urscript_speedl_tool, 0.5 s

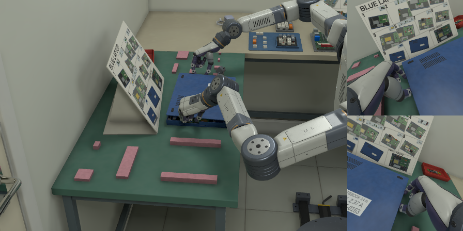R 80 892 1787, -14 94 -32, -98 -9 15, 16, tips 13 25 125, 14 69 125, 6 43 73, -10 40 65, -21 39 59. L 27 891 1438, -4 94 35, 99 9 -14, 17, tips 15 -25 124, 15 -69 125, 6 -43 74, -10 -40 66, -21 -39 59. Base. Camera 929, -2 52 85, 100 4 0

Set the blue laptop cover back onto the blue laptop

speedl(in_tool([-0.017, -0.001, 0.014, 0.00, 0.00, 0.00]), a=5) # right
rq_move(214) # right
set_thumb([0.000, 0.000, 0.000]) # right
set_index([0.000, 0.000, 0.000]) # right
set_middle([0.000, 0.000, 0.000]) # right
set_ring([0.000, 0.000, 0.000]) # right
set_little([0.000, 0.000, 0.000]) # right
speedl(in_tool([-0.016, 0.003, 0.015, 0.00, 0.00, 0.00]), a=5) # left
rq_move(215) # left
set_thumb([0.000, 0.000, 0.000]) # left
set_index([0.000, 0.000, 0.000]) # left
set_middle([0.000, 0.000, 0.000]) # left
set_ring([0.000, 0.000, 0.000]) # left
set_little([0.000, 0.000, 0.000]) # left
set_base([0.000, 0.000, 0.000])
